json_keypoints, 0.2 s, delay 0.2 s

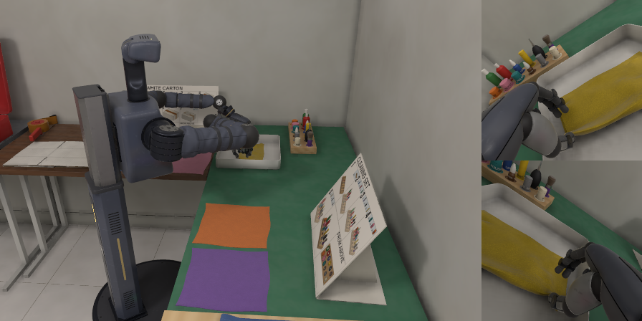R 522 83 47, 20 2 -98, 82 -55 16, 32, tips 15 23 124, 24 70 125, 7 70 125, -10 40 66, -22 39 59. L 631 246 48, 4 -22 -98, -82 55 -16, 32, tips 15 -23 124, 24 -70 125, 6 -70 125, -10 -40 66, -22 -39 59. Base. Camera -289 -1351 842, 44 78 -45, 87 -49 -1
{"right": {"points": [498.5, 81.2, 164.1, 500.8, 97.3, 42.4, 543.6, 68.7, 50.6], "thumb": [15.1, 23.3, 124.3], "index": [23.9, 70.4, 125.3], "middle": [6.6, 70.4, 125.0], "ring": [-9.8, 40.1, 65.7], "little": [-21.6, 39.2, 59.4]}, "left": {"points": [626.2, 271.8, 165.1, 609.5, 259.9, 44.1, 652.0, 231.3, 52.1], "thumb": [15.1, -23.3, 124.0], "index": [23.8, -69.9, 125.0], "middle": [6.2, -70.2, 125.5], "ring": [-9.6, -40.0, 65.9], "little": [-21.7, -39.4, 59.1]}, "base": [0.0, 0.0, 0.000]}

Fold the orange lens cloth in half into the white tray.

{"right": {"points": [502.6, 78.0, 183.3, 505.0, 94.1, 61.6, 547.5, 65.6, 69.7], "thumb": [15.0, 23.5, 124.3], "index": [23.3, 70.2, 124.8], "middle": [6.3, 71.1, 125.1], "ring": [-9.8, 40.0, 65.7], "little": [-21.4, 39.3, 59.4]}, "left": {"points": [630.5, 269.0, 184.0, 614.0, 257.1, 62.9, 656.3, 228.5, 71.0], "thumb": [14.8, -22.6, 123.8], "index": [23.1, -70.7, 125.2], "middle": [6.5, -70.7, 124.8], "ring": [-9.6, -40.0, 66.0], "little": [-21.4, -39.6, 58.7]}}
